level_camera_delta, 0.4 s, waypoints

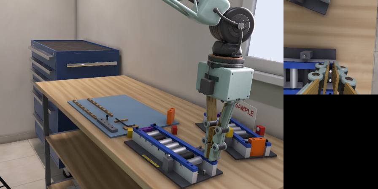R 217 351 704, 0 100 0, 46 0 -89, 8. Base. Camera 429, 2 27 96, 100 -6 0

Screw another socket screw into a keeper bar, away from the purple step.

R501500500500518500515 B500500500
